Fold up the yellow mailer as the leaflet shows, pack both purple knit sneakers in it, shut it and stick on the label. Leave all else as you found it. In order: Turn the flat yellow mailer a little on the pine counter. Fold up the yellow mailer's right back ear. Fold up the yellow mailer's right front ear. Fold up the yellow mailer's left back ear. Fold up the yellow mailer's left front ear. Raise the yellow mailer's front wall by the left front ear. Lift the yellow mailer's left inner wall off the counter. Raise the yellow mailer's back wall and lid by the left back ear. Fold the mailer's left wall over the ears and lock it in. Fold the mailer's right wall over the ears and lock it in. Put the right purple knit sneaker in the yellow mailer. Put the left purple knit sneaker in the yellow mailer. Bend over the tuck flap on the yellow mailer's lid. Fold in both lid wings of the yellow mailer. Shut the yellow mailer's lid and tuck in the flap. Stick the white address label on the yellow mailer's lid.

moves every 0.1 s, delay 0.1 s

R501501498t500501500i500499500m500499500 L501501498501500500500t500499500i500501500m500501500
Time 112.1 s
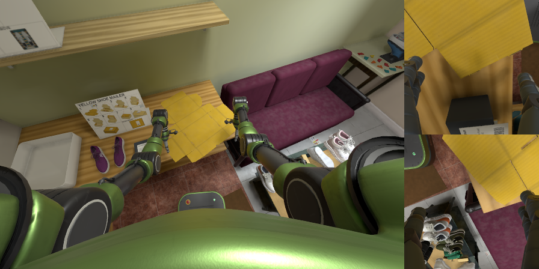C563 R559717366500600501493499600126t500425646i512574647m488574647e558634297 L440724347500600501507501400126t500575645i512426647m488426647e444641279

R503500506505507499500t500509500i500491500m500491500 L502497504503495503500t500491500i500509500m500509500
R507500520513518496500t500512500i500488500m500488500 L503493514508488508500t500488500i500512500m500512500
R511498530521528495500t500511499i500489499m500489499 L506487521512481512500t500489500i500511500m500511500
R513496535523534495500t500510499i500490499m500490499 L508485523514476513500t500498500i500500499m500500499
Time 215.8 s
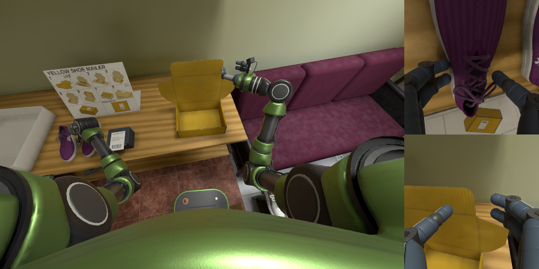C563 R531598377465520591593500536052t500465645i512534646m488534647e558648269 L330682339468592524405469493057t500537645i512463645m488464647e420646258

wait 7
L499502497t500498500i500501501
L499498497t500501500i500501500
L500497495500500500500t500502500i500498500m500498500
L502498493t500503500i500497500m500497500
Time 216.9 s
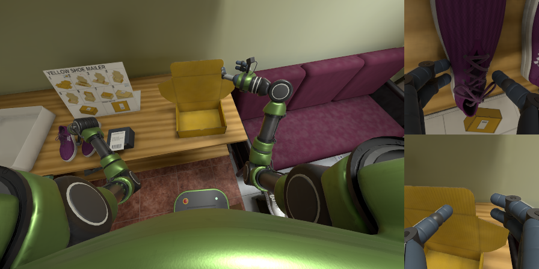C564 R531598377465520591593500536052t500465645i512534646m488534647e558648269 L330681339468592523405469493058t500538645i512462645m488464647e420646257

L502500490500500499500t500504500i500496500m500495500
L502502489t500508500i500491501m500491500
L501505491i500494501m500493500
L500507495
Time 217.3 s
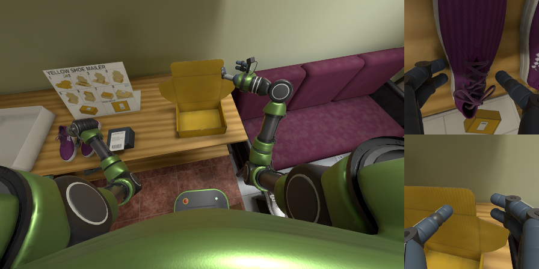C564 R531598377465520591593500536052t500465645i512534646m488534647e558648269 L331682336469592523405470493073t500545645i512455646m488456647e421647255

L499506498
hold
hold
L501500498
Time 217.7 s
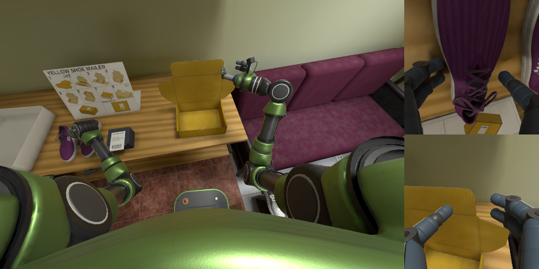C564 R531598377465520591593500536052t500465645i512534646m488534647e558648269 L331684335469592523405470493075t500547645i512455646m488455647e421647255

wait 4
L501499498
hold
hold
hold
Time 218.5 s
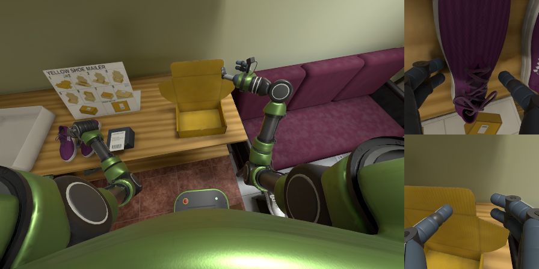C564 R531598377465520591593500536052t500465645i512534646m488534647e558648268 L331683335469592523405470493075t500547645i512455646m488455647e421647255

L500501499t500496500i500505500m500504500
L499502499501500499500t500495500i500506500m500505500
Lt500495500m500505500
Lt500495500i500500501m500505500
Lt500495500m500505500
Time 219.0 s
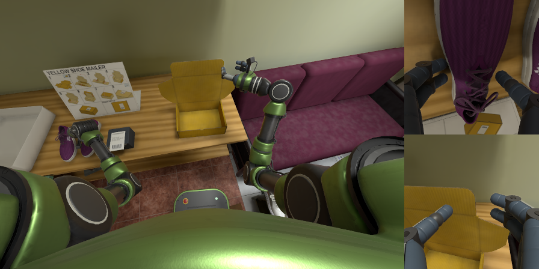C564 R531598377465520591593500536052t500465645i512534646m488534647e558648268 L331684336470592524405471492065t500541645i512459646m488460647e421647255

Lt500495500i500499500m500505500
Lt500495500m500505500
Lt500500501m500505500
Lt500496500i500503500m500503500
Lt500486497i500511499m500510498
Lt500476494i500518498m500517497
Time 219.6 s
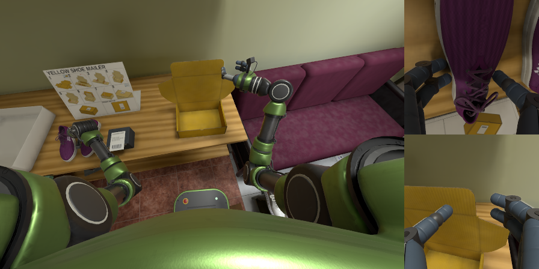C564 R531598377465520591593500536052t500465645i512534646m488534647e558648268 L331684335470592524405471492059t500537646i512459646m488465647e421647255

Lt500475492i500520497m500520495
Lt500474493i500521497m500522495
L501497498i500521496
L501483499i500521496
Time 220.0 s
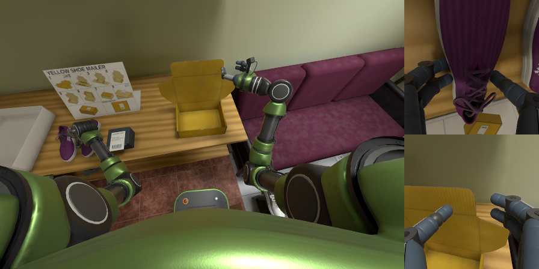C564 R531598377465520591593500536052t500465645i512534646m488534647e559648268 L331684335470592524405471492051t500532644i512461646m488467646e421647255

L501467499t500477493
L501453499500501500500
L504449499500502500500
L515449500500505500500
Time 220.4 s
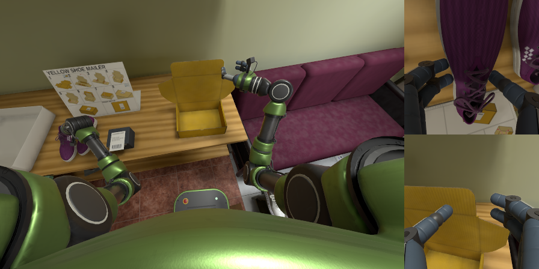C564 R531598377465520591593500536052t500465645i512534646m488534647e559648268 L331671336470592524405471493050t500531644i512462646m488467647e420646256

L530454503500510500500
L549465506500516500500
L563478508500521500500
L573489509500524500500
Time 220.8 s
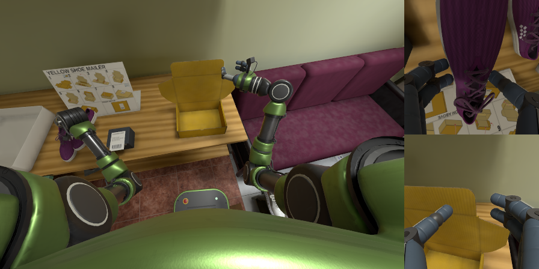C564 R531598377465520591593500536052t500465645i512534646m488534647e559648268 L345658338474592528405471508050t500531644i512462646m488467647e424648254

L576495510500526500500
L577498510500526499500
L577499510500526499500
L577499510500526499500
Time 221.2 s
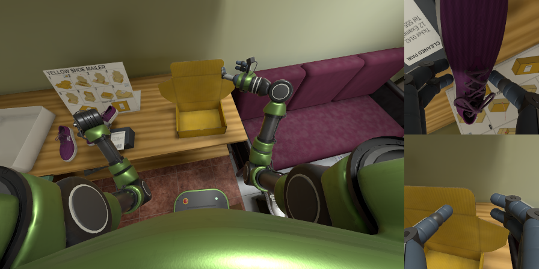C564 R531598377465520591593500536052t500465645i512534646m488534647e558648268 L371656342484592534412471536050t500531644i512462646m488467647e433651247

L578499511500527499500
L578499511500527499500
L578499511501527499500
L577499511501526499500
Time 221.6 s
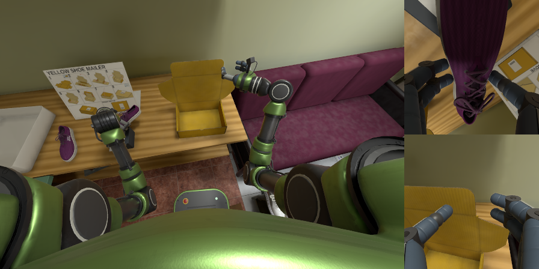C564 R531598377465520591593500536052t500465645i512534646m488534647e558648268 L397655346495593537427471562050t500531644i512462646m488467647e439653241

L576499511501525499500
L575500513500523499500
L573500514500521499500
L570501516500518499500
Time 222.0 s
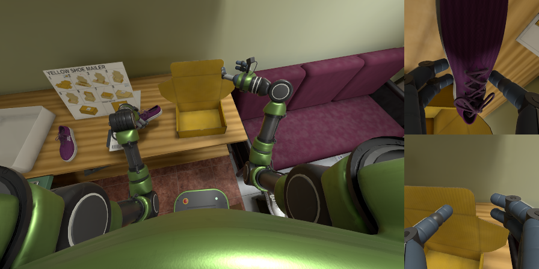C564 R531598377465520591593500536052t500465645i512534646m488534647e558648269 L420655350505593538444471578050t500531644i512462646m488467647e441653238

L567501518500516499500
L565502519500514499500
L565502520501513499500t500479494m500521494
L564502520501512499500
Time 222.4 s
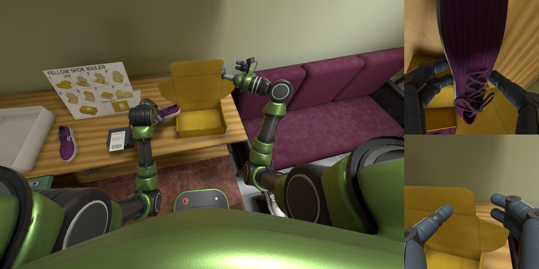C564 R531598377465520591593500536052t500465645i512534646m488534647e558648268 L446655357513593536461472588050t500531644i512462646m488467646e444652243

L564502519501511499500
L563501519500511500500
L564502519500511500500
L563502519500512500500
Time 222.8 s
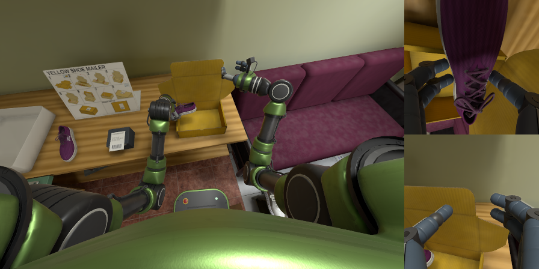C564 R531598377465520591593500536052t500465645i512534646m488534647e558648268 L468656364517593534473471592050t500531644i512462646m488467646e448651251

L563502519500512499500
L563501519500512499500
L560501518501511499500
L542500512
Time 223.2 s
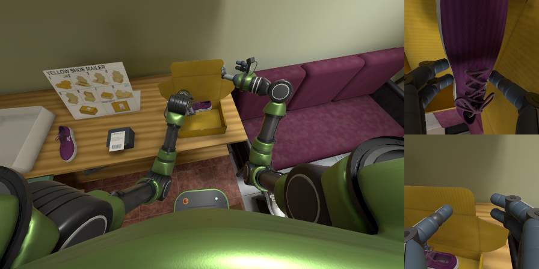C564 R531598377465520591593500536052t500465645i512534646m488534647e558648268 L487656370521593531485472595050t500531644i512462646m488467646e452649258

hold
L505499500
hold
hold
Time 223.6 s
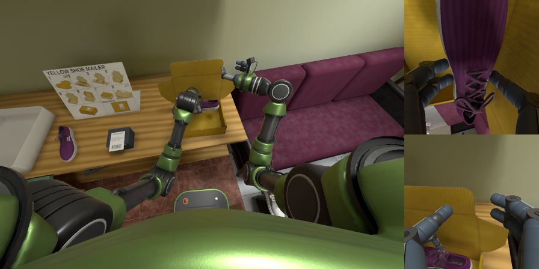C564 R531598377465520591593500536052t500465645i512534646m488534647e558648268 L495656372523592531489471595050t500531644i512462646m488467646e456647262

hold
hold
L499501499
hold
hold
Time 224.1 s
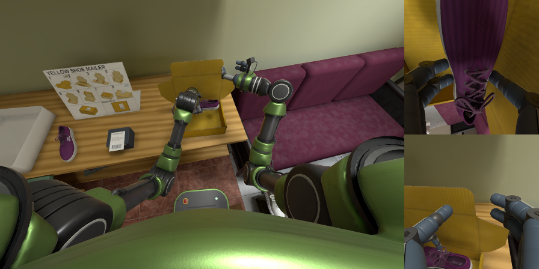C564 R531598377465520591593500536052t500465645i512534646m488534647e558648268 L494657373523592531489471595050t500531644i512462646m488467646e456647262

L499500498
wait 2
L499515502
L499531505
L498545506
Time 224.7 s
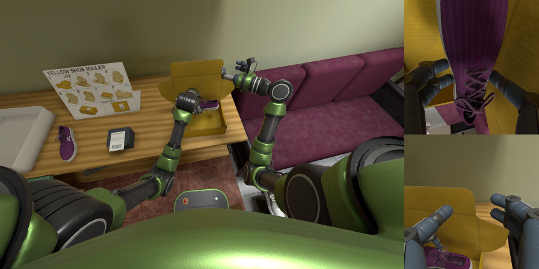C564 R531598377465520591593500536052t500465645i512534646m488534647e558648268 L494661374523592531489471595050t500531644i512462646m488467646e455647261

L499548503500501500500
L499546500
L500542498
L500534498
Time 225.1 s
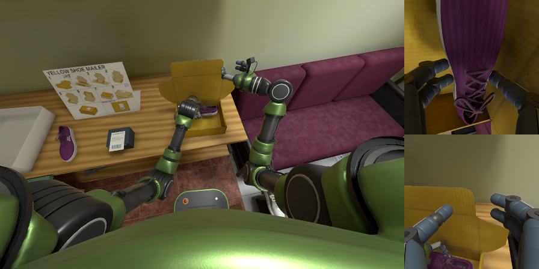C564 R531598377465520591593500536052t500465645i512534646m488534647e558648268 L494677375523592530490471595050t500531644i512462646m488468646e454648258

L500526498
L500515498
hold
hold
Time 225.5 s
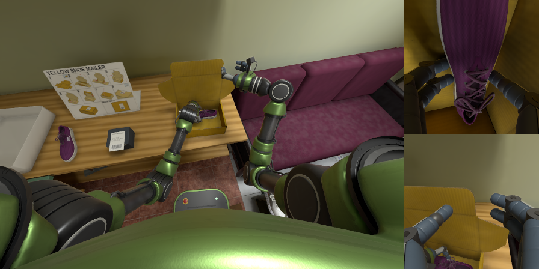C564 R531598377465520591593500536052t500465645i512534646m488534647e558648268 L494683375523592531490471595050t500531644i512462646m488467646e453649257

hold
L500501499
hold
hold
Lt500486497i500514498m500514497
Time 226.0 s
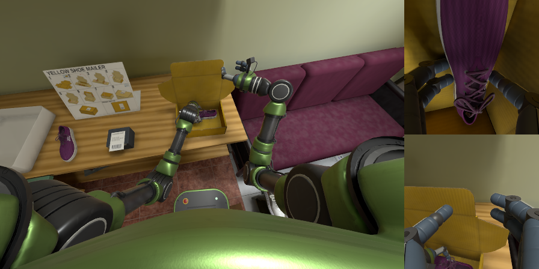C564 R531598377465520591593500536052t500465645i512534646m488534647e558648268 L494683375523592531490471595050t500531644i512462646m488467646e453649257

Lt500497500i500503500m500503500
Lt500501500i500499500m500499500
Lt500502500i500498500m500498500
Lt500503500i500497500m500497500
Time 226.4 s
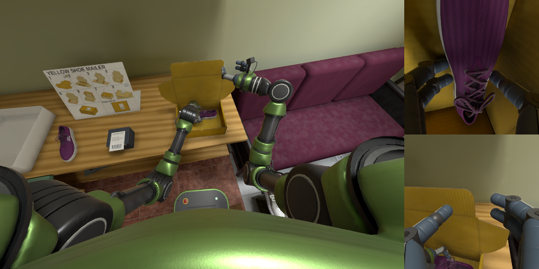C564 R531598377465520591593500536052t500465645i512534646m488534647e558648268 L494683375523592531490471595055t500534645i512459646m488465647e453649257

Lt500506500i500495500m500495500
Lt500512501i500490500m500489500
Lt500512501m500491500
Li500491500m500495500
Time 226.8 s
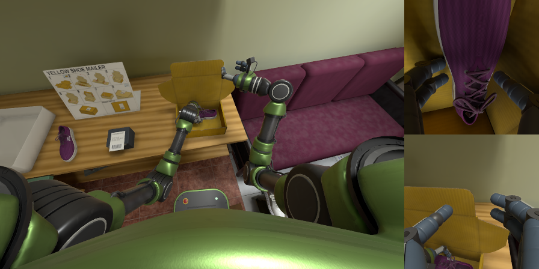C564 R531598377465520591593500536052t500465645i512534646m488534647e558648268 L494683375523592531490471595068t500542645i512456646m488458647e453649257

Lt500506500i500491500
L500500499i500491500
L500493498i500490500
L500484496t500505499i500490500
L501470493t500504499i500495500
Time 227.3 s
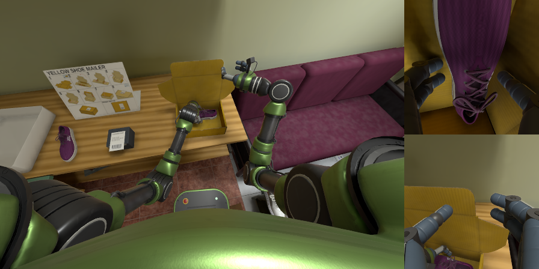C564 R531598377465520591593500536052t500465645i512534646m488534647e558648269 L494683375523592530490472595077t500546646i512450647m488455647e453649257

L500459490i500505500
L497450487500499500500t500499500i500509500
L488448484499496500500t500497501
L469453482497491498500t500496501i500505500
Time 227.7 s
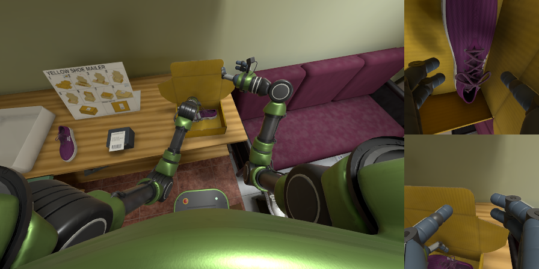C564 R531598377465520591593500536052t500465645i512534646m488534647e558648268 L494668372523592531489471595079t500549645i512452647m488455647e454649257

L449464481495486497500
L431477480494482496500t500499500
L422487480493479496500
L417494480493478496500
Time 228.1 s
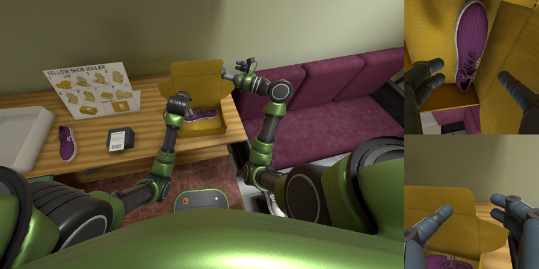C564 R531598377465520591593500536052t500465645i512534646m488534647e558648268 L476656366522593530473477593074t500546646i512455647m488455647e449650255

L416497481493477495500
L415498481493477495500
L415498481494477495500
L415499481494477495500
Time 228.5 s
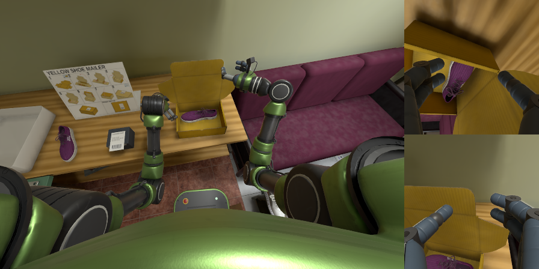C564 R531598377465520591593500536052t500465645i512534646m488534647e558648268 L448654360520594528448486584074t500546646i512455647m488455647e443651253

L415500481494476495500
L415500481495476495500
L416501481495476495500
L416502480496476495500
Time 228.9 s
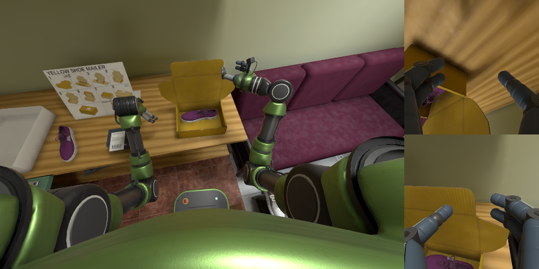C564 R531598377465520591593500536052t500465645i512534646m488534647e558648268 L423653354519594527428495570074t500546646i512455647m488455647e439650253

L416502480496476495500
L415503480496476495500
L416503481496476494500
L416504481497476494500
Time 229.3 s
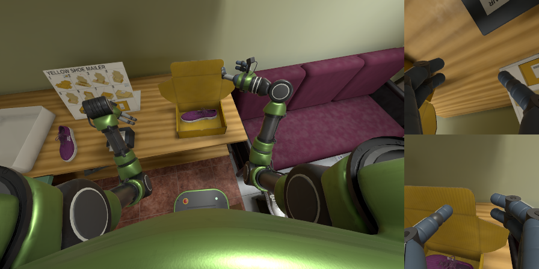C564 R531598377465520591593500536052t500465645i512534646m488534647e558648268 L391654347518594528410504544074t500546646i512455647m488455647e428648257

L417505481497476494500
L417506480497476495500
L417506480497476495500
L417506480498475495500
